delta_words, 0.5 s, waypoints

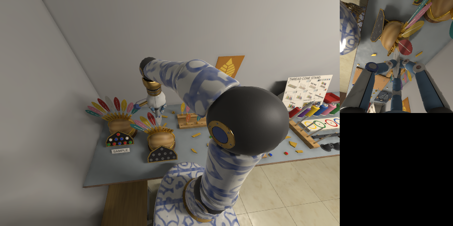R -60 438 389, 2 100 6, -10 -6 99, 0, tips 0 -7 144, 5 5 144, -5 4 145. Base. Camera 1610, 0 74 67, 100 0 0

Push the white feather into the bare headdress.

R down 2 tipaway 0 open 9t500493501i506504501m493504501 B500500500
